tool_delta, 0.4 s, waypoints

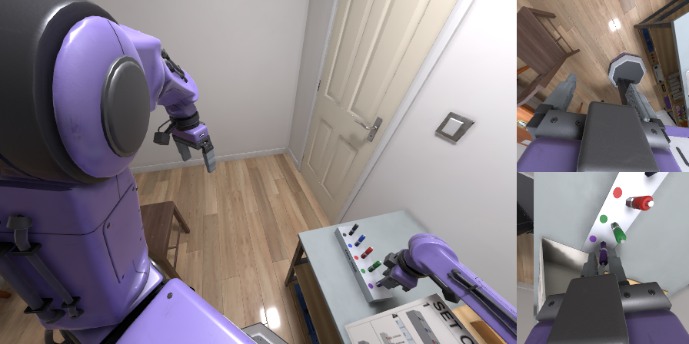R 422 640 175, 0 100 0, 68 0 73, 24. L -185 336 412, 0 100 0, 86 0 -51, 94. Base. Camera 758, 0 68 73, 100 0 0

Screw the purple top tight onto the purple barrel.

R500500500500500404500 L500500500 B500500500
